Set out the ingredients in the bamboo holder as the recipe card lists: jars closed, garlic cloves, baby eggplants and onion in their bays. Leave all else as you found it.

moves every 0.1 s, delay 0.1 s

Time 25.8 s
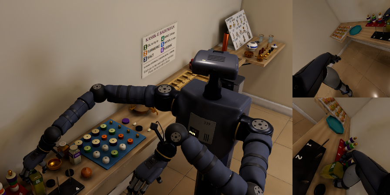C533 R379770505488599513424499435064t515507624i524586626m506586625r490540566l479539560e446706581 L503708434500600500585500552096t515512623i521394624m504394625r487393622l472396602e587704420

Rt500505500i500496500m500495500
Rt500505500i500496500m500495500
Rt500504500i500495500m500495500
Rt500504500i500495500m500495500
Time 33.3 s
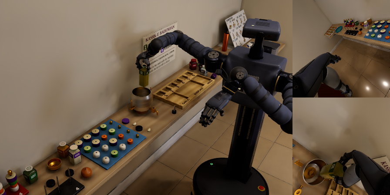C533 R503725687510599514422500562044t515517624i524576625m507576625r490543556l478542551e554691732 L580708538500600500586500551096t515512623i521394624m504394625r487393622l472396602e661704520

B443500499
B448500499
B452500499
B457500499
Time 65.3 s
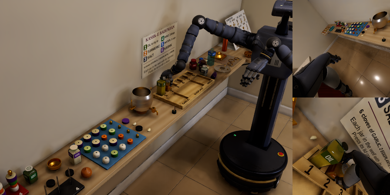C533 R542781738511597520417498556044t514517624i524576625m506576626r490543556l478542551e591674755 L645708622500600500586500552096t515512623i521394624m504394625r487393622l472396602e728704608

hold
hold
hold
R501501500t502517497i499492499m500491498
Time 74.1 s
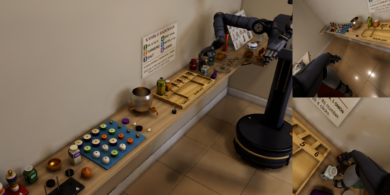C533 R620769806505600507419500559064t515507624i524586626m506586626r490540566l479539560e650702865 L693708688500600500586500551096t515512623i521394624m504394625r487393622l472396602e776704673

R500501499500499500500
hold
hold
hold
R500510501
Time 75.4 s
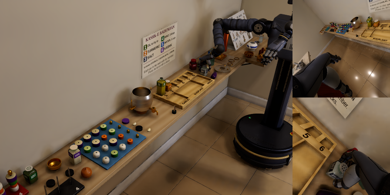C533 R620784805505600507418500558064t515507624i524586626m506586626r490540566l479539560e651714864 L693708688500600500586500551096t515512623i521394624m504394625r487393622l472396602e776704673

Rt500505500i500497500m500496500
Ri500496500m500495500
Rt500505500i500496500m500495500
Rt500505500i500496500m500494500
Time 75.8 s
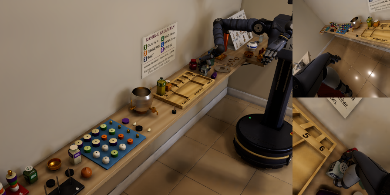C533 R620784805505600507418500558056t515511624i524583626m506582626r490540566l479539560e651714864 L693708688500600500586500551096t515512623i521394624m504394625r487393622l472396602e776704673

Rt500504500i500495500m500494500
Rt500504500i500495500m500494500
Rt500504500i500495500m500500499
Rt500499500i500494500
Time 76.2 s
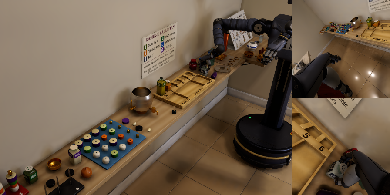C533 R620784806505600507418500558048t515515624i524578626m506577626r490540566l479539560e651714864 L693708688500600500586500551096t515512623i521394624m504394625r487393622l472396602e776704673

Rt500506500i500497500m500495499
Rt501518497i499492498m500489498r500500498l500500498
Rt502530493i499487497m499484496r500500497l501500497
Rt503532491i499485496m499485495
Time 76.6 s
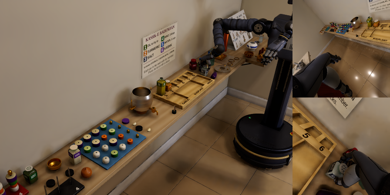C533 R620784806505600507418500558045t515516624i524576625m507576625r490540565l479539559e651714864 L693708688500600500586500551096t515512623i521394624m504394625r487393622l472396602e776704673

Rt503533491i499484497m499483495r500500497l501501497
Ri498484497r500500497
Rt502532491l500500498
Rr500500497l500500498
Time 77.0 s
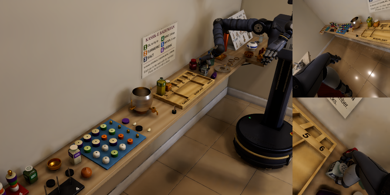C533 R620784805505600507418500558044t516517624i524576625m506576625r490540561l479540555e651714864 L693708688500600500586500551096t515512623i521394624m504394625r487393622l472396602e776704673

hold
R500498500r500501497l500501498
R499490500
R497480501
R490470504r500501499l500501498
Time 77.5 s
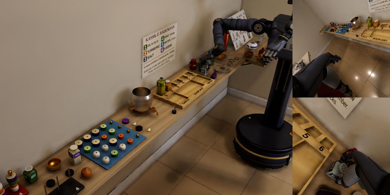C533 R620783806505600507418500558044t516517624i523576625m506576625r490541558l479540553e651712864 L693708688500600500586500551096t515512623i521394624m504394625r487393622l472396602e776704673

R482463506
R475461508500501500500
R472462509500502500500r499501499
R473465509
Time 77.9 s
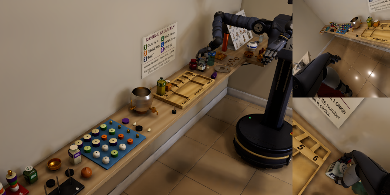C533 R612768808505600507419500558044t516517624i523576625m506576625r490542557l478541551e651699865 L693708688500600500586500551096t515512623i521394624m504394625r487393622l472396602e776704673

R475468508500501501500
R481475507
R487482505500501500500
R493490503
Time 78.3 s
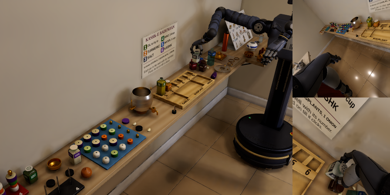C533 R602755811505600507420500560044t516517624i523576625m506576625r490542556l478541551e652691866 L693708688500600500586500551096t515512623i521394624m504394625r487393622l472396602e776704673

hold
hold
hold
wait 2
Rt501532491r500501499 B506500500
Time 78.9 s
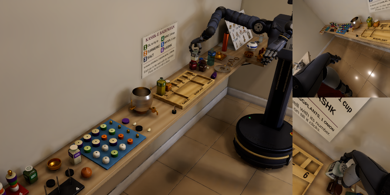C533 R600753812505600507420500560044t516517624i523576625m506576625r490542556l478541551e652691866 L693708688500600500586500551096t515512623i521394624m504394625r487393622l472396602e776704673

B517500500
R499500498 B529500501
B539500501
B548500501
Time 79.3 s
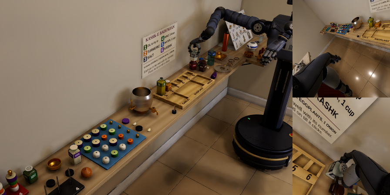C533 R596752807505600506420500560044t515517624i523576625m506576625r490543556l478541551e648691860 L690708683500600500586500551096t515512623i521394624m504394625r487393622l472396602e772704668

B556500501
B561500501
B563500501
B563500502
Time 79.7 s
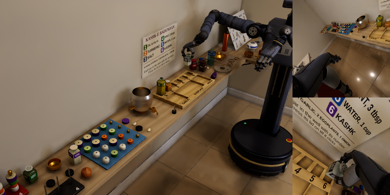C533 R581753787505600507420500560044t515517624i523576625m506576625r490543556l478541551e633691841 L675708663500600500586500551096t515512623i521394624m504394625r487393622l472396602e758704649

B562500502
B558500501
B552500501
B543500501
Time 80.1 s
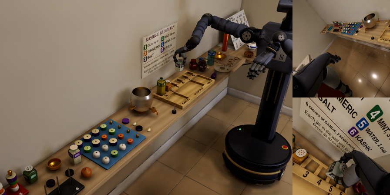C533 R564753765505600507420500560044t515517624i523576625m506576625r490543556l478541551e616691819 L658709641500600500586500552096t515512623i521394624m504394625r487393622l472396602e742704627

B533500501
B522500500
B511500500
hold
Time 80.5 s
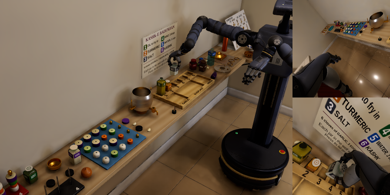C533 R554753752505600507420500560044t515517624i523576625m506576625r490543556l478541551e606691806 L649709628501600500586499552096t515512623i521394624m504394625r487393622l472396602e732704615

hold
hold
hold
hold
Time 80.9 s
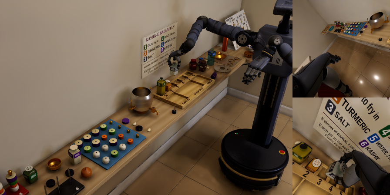C533 R555753752505600507420500560044t515517624i523576625m506576625r490543556l478541551e606691806 L649708628500600500586500552096t515512623i521394624m504394625r487393622l472396602e732704614

hold
hold
R501508501
R500519501
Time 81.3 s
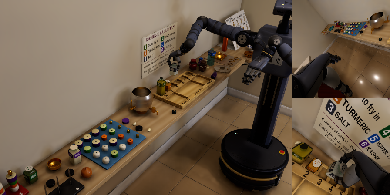C533 R554753752505600507420500560044t515517624i523576625m506576625r490543556l478541551e606691806 L649708628500600500586500552096t515512623i521394624m504394625r487393622l472396602e732704614

R500528502500501500500
R500533502
R500531502
R500526502
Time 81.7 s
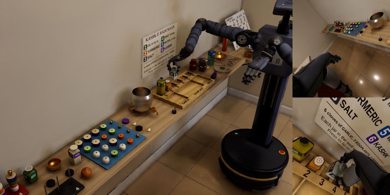C533 R554764752505600507420500560044t515517624i523576625m506576625r490543556l478541551e605696805 L649708628500600500586500552096t515512623i521394624m504394625r487393622l472396602e732704614

R500517501
R501508500
R501504500
R500503500500501500500
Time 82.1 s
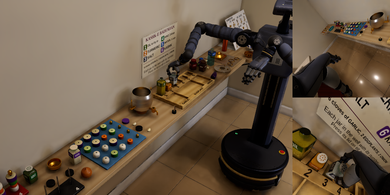C533 R554773753505600507420500560044t515517624i523576625m506576625r490543556l478541551e605701805 L649708628500600500586500552096t515512623i521394624m504394625r487393622l472396602e732704614

R500501500
R500500500
hold
hold
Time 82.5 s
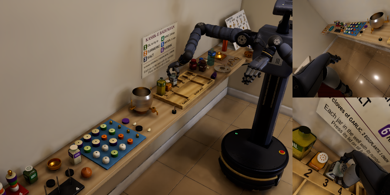C533 R554774753505600507421500561044t515517624i523576625m506576625r490543556l478541551e604703805 L649708628500600500586500552096t515512623i521394624m504394625r487393622l472396602e732704614

hold
Rm500482494
R501500500
R500502500502499500500
R500503500504499500500
R501504500
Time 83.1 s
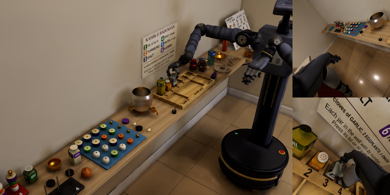C533 R554775753506599509420499560044t515517624i523576625m506576625r490543556l478541551e604704805 L649708628500600500586500552096t515512623i521394624m504394625r487393622l472396602e732704614

R500505499501500500500
R500505500
R501504500
R501504500
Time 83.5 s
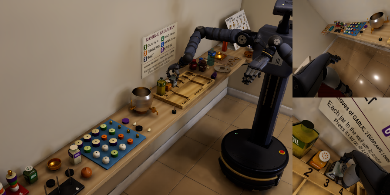C533 R554778753506599511420498560044t515517624i523576625m506576625r490543556l478541551e604709804 L649708628500600500586500552096t515512623i521394624m504394625r487393622l472396602e732704614

R501505500
R500505500
R500505500
R500504500
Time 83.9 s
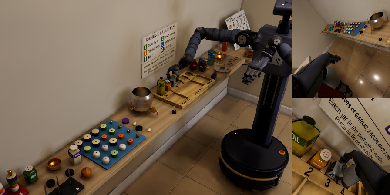C533 R554780753506599511420498560044t515517624i523576625m506576625r490543556l478541551e604711804 L649708628500600500586500552096t515512623i521394624m504394625r487393622l472396602e732704614

R501502500
hold
hold
hold
Rt501517497i499492499m500491498
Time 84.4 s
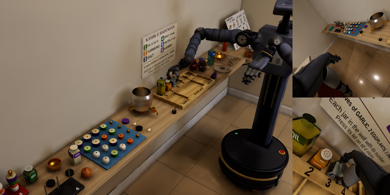C533 R554781753505599511420498560044t514517624i523576625m506576625r490543556l478541551e605712804 L649708628500600500586500552096t515512623i521394624m504394625r487393622l472396602e732704614

Rt501500500i500499500m500499500
Rt500499500i500501500m500501500
Rt500498500i500503500m500503500
Rt500497500i500504500m500504500
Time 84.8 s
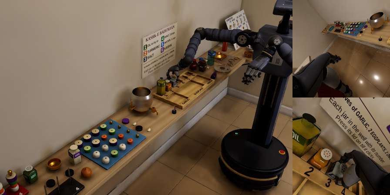C533 R554781753505599511420498560048t514515624i523578625m507578626r490543556l478541551e605712804 L649708628500600500586500552096t515512623i521394624m504394625r487393622l472396602e732704614

Rt500492500i500508500m500507500r500499502l500499501
R500500500t500493500m500507500r501497503l501498505
Rt501496500i500503500m500504500r500498506
Rt501500500r500499504
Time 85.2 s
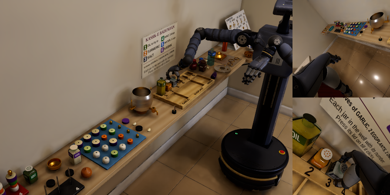C533 R554781753505599511420498560062t514508624i523585626m507585626r490541558l478540554e605712804 L649708628500600500586500552096t515512623i521394624m504394625r487393622l472396602e732704614

Rl500500502
R500495500r500500502l500500502
R500487500
R500477499t500499500i500501500m500501500r500500502l500500502
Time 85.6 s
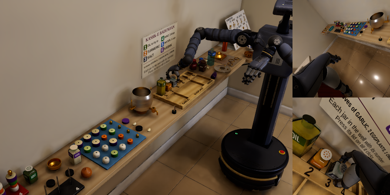C533 R554780753506599511420498560062t515508624i523585626m507585626r490541562l478539557e605711804 L649708628500600500586500552096t515512623i521394624m504394625r487393622l472396602e732704614

R500467499r500500502
R497464494r500500502l501500502
R492469487501500499500r500500502
R487475480501500498500r500500502
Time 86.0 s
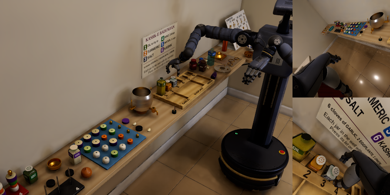C533 R553766751505599511420498560063t515508624i523586626m507586626r490541565l479539559e604706804 L649708628500600500586500552096t515512623i521394624m504394625r487393622l472396602e732704614

R482478473501500497500
R482479469502500497500e485527458
R484481470502499498500e483499463
R486482475e486485474
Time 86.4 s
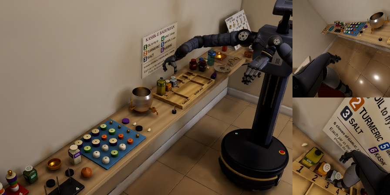C533 R546756739510599513420500560063t515508624i523586626m507586626r490540566l479539560e600723791 L649708628500600500586500552096t515512623i521394624m504394625r487393622l472396602e732704614

R489486482500500500500e490486481
R493491489500500499500e494491487
R497496495e498497495
Re500499500
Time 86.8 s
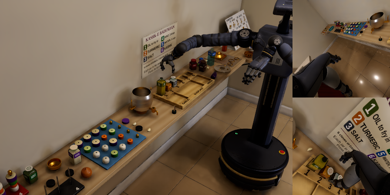C533 R542751732511598514420501559063t515508624i523586626m507586626r490540566l479539560e595717781 L649708628500600500586500552096t515512623i521394624m504394625r487393622l472396602e732704614

hold
hold
B501500500
B504500500
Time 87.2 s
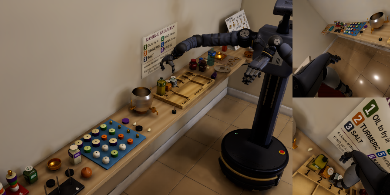C533 R542751732511598514420501559063t515508624i523586626m507586626r490540566l479539560e595717781 L649708628500600500586500552096t515512623i521394624m504394625r487393622l472396602e732704614

B508500500
B512500500
B517500500
B522500500
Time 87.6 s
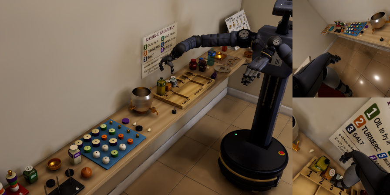C533 R540751729511598514420501559063t515508624i523586626m507586626r490540566l479539560e593717778 L647708625500600500586500552096t515512623i521394624m504394625r487393622l472396602e730704612

B526500500
B530500500
B534500500
B538500500
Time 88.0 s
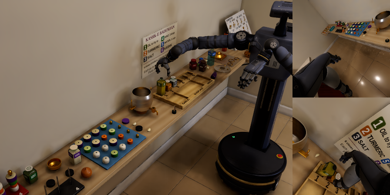C533 R532751720511598514420501559063t515508624i523586626m507586626r490540566l479539560e586717769 L639708615500600500586500552096t515512623i521394624m504394625r487393622l472396602e723704603

B542500500
B546500500
B549500500
B552500500
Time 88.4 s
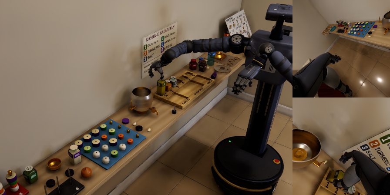C533 R521751704511598514420501559063t515508624i523586626m507586626r490540566l479539560e575717755 L628708600500600500586500552096t515512623i521394624m504394625r487393622l472396602e712704588

B555500500
B558500500
B561500500
B564500500
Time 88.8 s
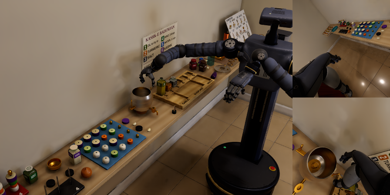C533 R506751684511598514420501559063t515508624i523586626m507586626r490540566l479539560e560717735 L612708580500600500586500552096t515512623i521394624m504394625r487393622l472396602e697704568

B566500499
B567500499
B569500500
B570500500
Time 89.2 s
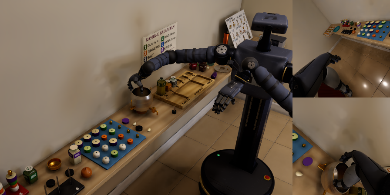C533 R487751661511598514420501559063t515508624i523586626m507586626r490540566l479539560e543717712 L594708556500600500586500552096t515512623i521394624m504394625r487393622l472396602e680704545

B572500500
B573500500
B573500500
B573500500
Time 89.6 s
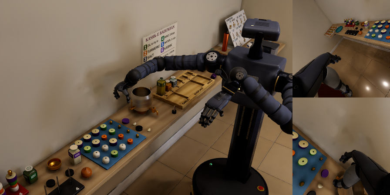C533 R468751635511598514420501559063t515508624i523586626m507586626r490540566l479539560e523717687 L575708531500600500586500552096t515512623i521394624m504394625r487393622l472396602e660704520

B574500500
B574500499
B573500499
B572500500
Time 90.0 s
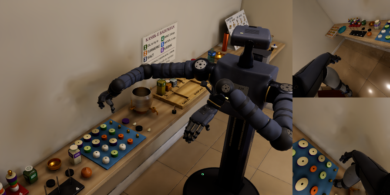C533 R448751609511598514420501560063t515508624i523586626m507586626r490540566l479539560e504717661 L555708505500600500586500551096t515512623i521394624m504394625r487393622l472396602e640704494

B571500500
B570500500
B569500500
B567500500
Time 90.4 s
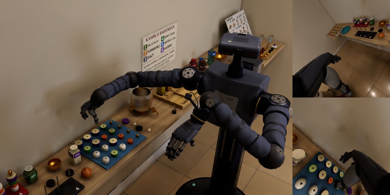C533 R429751584511598514420501560063t515508624i523586626m507586626r490540566l479539560e484717636 L536708479500600500586500551096t515512623i521394624m504394625r487393622l472396602e621704468

B564500500
B562500500
B560500500
B557500499
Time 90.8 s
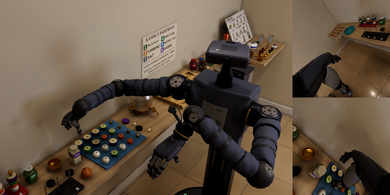C533 R412751562511598514420501560063t515508624i523586626m507586626r490540566l479539560e467717613 L518708457500600500586500551096t515512623i521394624m504394625r487393622l472396602e603704445

B554500499
B550500500
B547500500
B544500500
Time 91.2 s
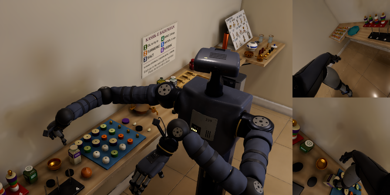C533 R397751543511598514420501560063t515508624i523586626m507586626r490540566l479539560e452717594 L504709438500600500586500551096t515512623i521394624m504394625r487393622l472396602e588704426

B540500500
B536500500
B532500500
B528500500
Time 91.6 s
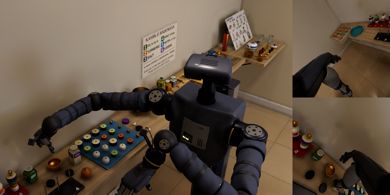C533 R387751529511598514420501560063t515508624i523586626m507586626r490540566l479539560e441717579 L493709424500600500586500551096t515512623i521394624m504394625r487393622l472396602e577704412

B524500500
B520500500
B515500500
B510500500
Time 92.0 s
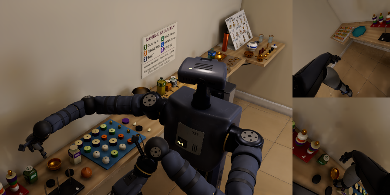C533 R380751521511598514420501560063t515508624i523586626m507586626r490540566l479539560e434717570 L487708416500600500586500551096t515512623i521394624m504394625r487393622l472396602e571704403

B506500500
hold
hold
R494507502
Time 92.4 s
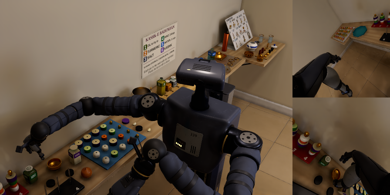C533 R379751520511598514420501560063t515508624i523586626m507586626r490540566l479539560e432717568 L486708415500600500586500551096t515512623i521394624m504394625r487393622l472396602e569704401

R486516504e500497501
R480524505
R476526506
R478527506500499501500
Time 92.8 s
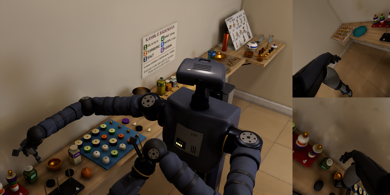C533 R373759521511598514420501560063t515508624i523586626m507586626r490540566l479539560e432717567 L486708415500600500586500551096t515512623i521394624m504394625r487393622l472396602e569704401

R480524506
R485517504
R491511502
R495506501
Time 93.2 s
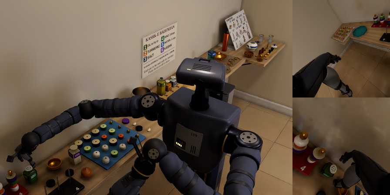C533 R365768523511598514419500559063t515508624i523586626m507586626r490540566l479539560e432720564 L486708415500600500586500551096t515512623i521394624m504394625r487393622l472396602e569704401

R497502501
R499501501
hold
hold
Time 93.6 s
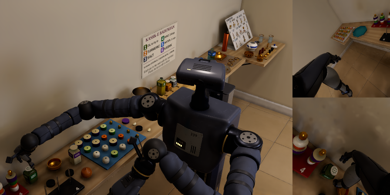C533 R363769524510598514419500559063t515508624i523586626m507586626r490540566l479539560e432720564 L486708415500600500586500551096t515512623i521394624m504394625r487393622l472396602e569704401

hold
R501510500500499500500
R501520500500498500500
R500527500
R500529500500499500500
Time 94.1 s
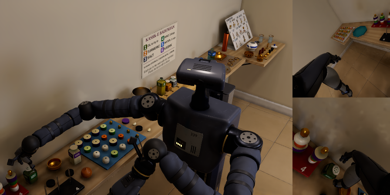C533 R364774524510598514418500558063t515508624i523586626m507586626r490540566l479539560e432721564 L486708415500600500586500551096t515512623i521394624m504394625r487393622l472396602e569704401

R500523500
R500514500
R501506500
hold
